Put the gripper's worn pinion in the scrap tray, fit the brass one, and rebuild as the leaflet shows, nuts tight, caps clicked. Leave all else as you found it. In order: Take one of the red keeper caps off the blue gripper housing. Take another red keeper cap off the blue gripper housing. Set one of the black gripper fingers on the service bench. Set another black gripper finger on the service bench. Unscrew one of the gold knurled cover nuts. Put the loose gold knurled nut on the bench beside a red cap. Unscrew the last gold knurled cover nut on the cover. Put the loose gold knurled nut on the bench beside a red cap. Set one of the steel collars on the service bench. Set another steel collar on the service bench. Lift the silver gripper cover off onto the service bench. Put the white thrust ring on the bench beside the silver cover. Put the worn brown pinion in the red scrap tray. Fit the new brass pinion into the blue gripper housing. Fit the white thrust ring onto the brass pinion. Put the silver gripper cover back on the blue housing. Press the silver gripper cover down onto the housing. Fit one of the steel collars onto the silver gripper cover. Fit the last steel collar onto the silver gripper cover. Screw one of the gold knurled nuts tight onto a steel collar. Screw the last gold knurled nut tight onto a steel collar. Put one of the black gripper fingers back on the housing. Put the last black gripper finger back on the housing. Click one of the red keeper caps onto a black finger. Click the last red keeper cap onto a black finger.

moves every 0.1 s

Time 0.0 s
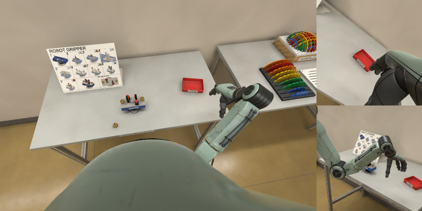C558 R574659352500600500484500599115t519487648i527625649m505626650r484626645e532651274

hold
Rm500498500
Ri497500500m500477498r500488501
Ri495500500m501448482r500451492
Ri493500499m502435455r502430465
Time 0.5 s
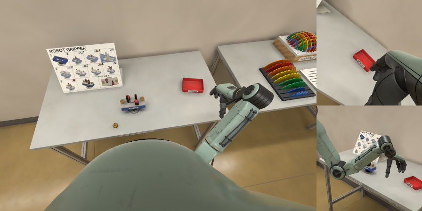C558 R574659352500600500484500599099t519487648i524624649m506587640r483593643e532651274

Rm502452449r503439438
Rm502479463r504471444
Rm501495485
Rm501498492
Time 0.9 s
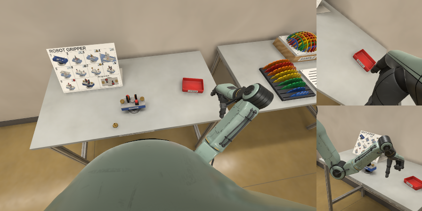C558 R574659352500600500484500599081t520487647i520621650m508553595r487548581e532651274

Rm500500495
R500498500m500500496r500500499
R500492500e500492500
R500484500e500484500
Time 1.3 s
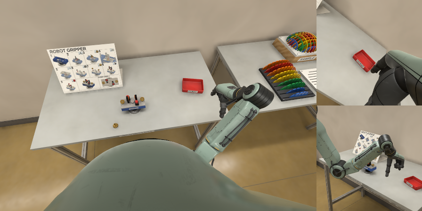C558 R574659352500600500484500599080t520487647i520621650m508552590r487548580e532652275

R500478500e500479500
R500474500e502478502
R500476500e501479501
R500479500e500480500
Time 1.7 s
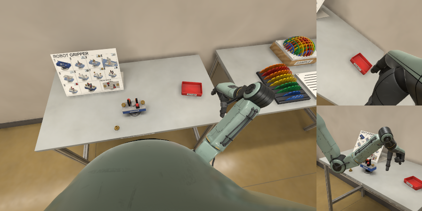C558 R574657352500600500484500599080t520487647i520621650m508552590r487548580e533651275

R500480500e500480500
R500481500e500480500
R500480500e500480500
R500480500e500480500
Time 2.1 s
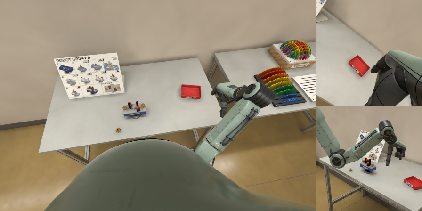C558 R574657353500600500484500599080t520487647i520621650m508552590r487548580e533651275

R500480500e500480500
R500484500e498481498
R499490500e497485497
hold
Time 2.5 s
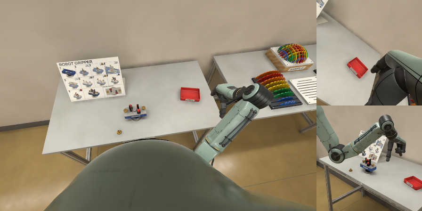C558 R574659353500600500484500599081t520487647i520621650m508552590r487548580e532651275

hold
R500500500
hold
hold
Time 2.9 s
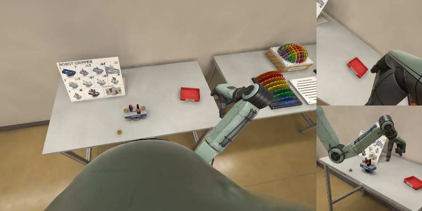C558 R574659352500600500484500599080t520487647i520621650m508552590r487548580e532651274

R486502500500498500500t500503501i500498500
R471505501500495500500t500506501i500495500
R458507502500492500500t500509501i500492500
R451507504500489500500t500510501i500495499
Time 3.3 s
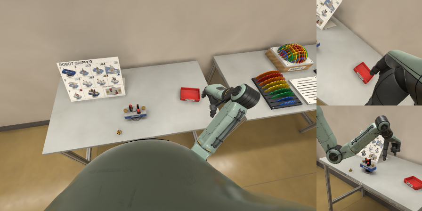C558 R560662353500600500475500597068t520495649i520611652m508552590r487548580e526653273

R448509504500488500500t500510500
R448509503500487500500t500511500i500496499
R449509503500485501500t500510500i500493500
R449509503500484501500t500510500i500490500
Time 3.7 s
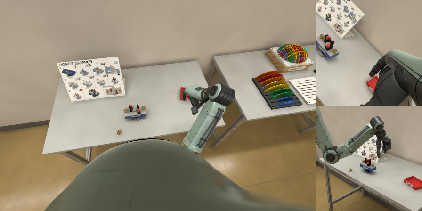C558 R537666354501600500455500589052t520507649i520605650m508552590r487548580e517656270

R448509503500483501500t500510500i500490500
R448509503500483501500t500509500i500490500
R448509503500482501500t500509500i500490500
R449509503500482501500t500509500i500489500
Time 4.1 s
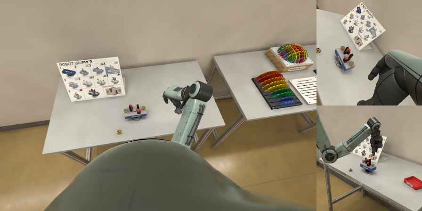C558 R514670355501600500433501574035t520518649i520592650m508552590r487548580e510658269

R450509501500482501500t500509500i500489500
R451508499500482501500t500510500i500489500
R453508498500482501500t500510500i500494500
R453509496500482501500t500510500i500494500
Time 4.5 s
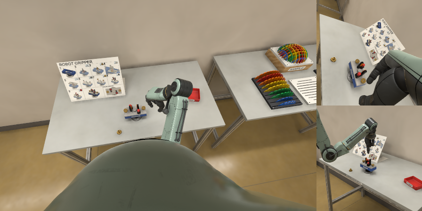C558 R492674355501600500415501553017t520530649i520581651m508552590r487548580e505658270

R454509494500481501500t501511497i502486496m500500498r500500499
R454508493500481501500t500500499i500497500m500501500r499500500
R454508492500482502500t499500500i500501500m500500501
R455508490500482502500t501512497i502490497m500500499r500500499
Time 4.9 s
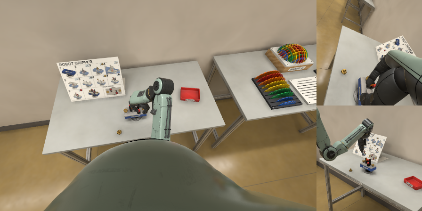C558 R471677351501600500404501527011t520534648i521576650m508553590r486548580e500658270

R456508487500482501500t500498501i500502500m500499500r501500500
R456508485500482501500t500499501i499502501
R455509483500482501500t499493502i498509502m500500501r500500501
R455509482500482501500
